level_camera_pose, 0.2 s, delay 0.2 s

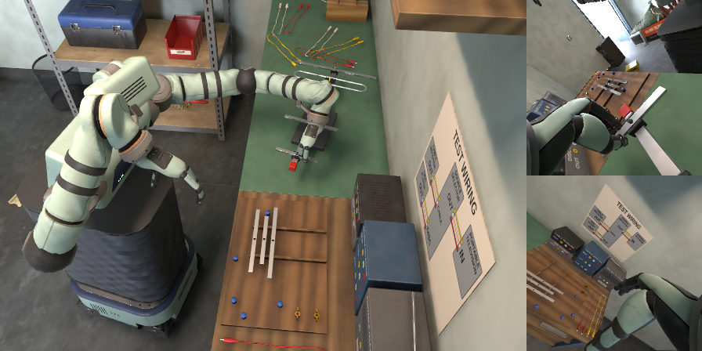R -173 680 550, 0 100 0, 95 0 -30, 81, tips 13 -10 103, 18 89 104, 3 90 105. L 127 1032 970, -2 100 -2, 36 3 93, 7, tips 13 -29 105, 18 -49 105, 4 -49 105. Base. Camera 1134, 0 76 65, 100 1 0
R457670387500600500595500470081t500500500i500500500m500500500 L532758492498600498536503593007t500500500i500500500m500500500 B500500500

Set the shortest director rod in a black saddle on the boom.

L532758492498600498536503593014t500503500i500496500m500496500
